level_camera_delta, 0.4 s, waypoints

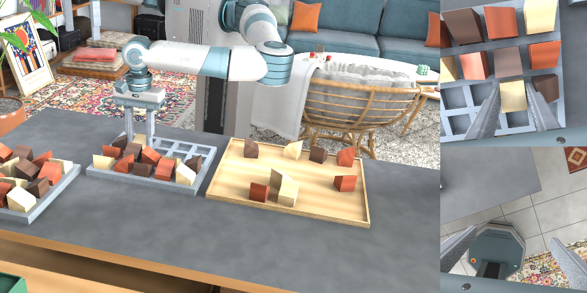R -408 363 1398, 0 100 0, -77 0 64, 128. L -181 582 1084, 0 100 0, -98 0 22, 43. Base. Camera 620, 3 47 88, 100 -7 0

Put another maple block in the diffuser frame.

R500500500 L501464500500500500500 B500500500
